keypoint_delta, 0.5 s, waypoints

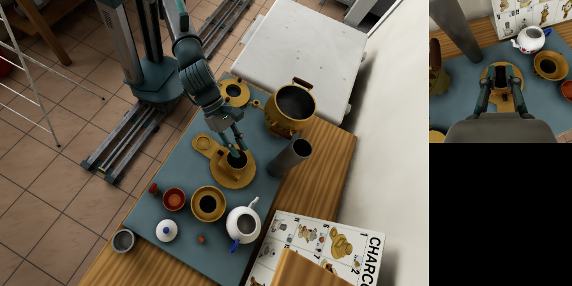R 133 571 230, 55 59 -59, -73 0 -68, 20. Camera 718, 10 91 39, 99 -11 0

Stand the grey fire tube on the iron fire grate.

R562459507531492521472492468
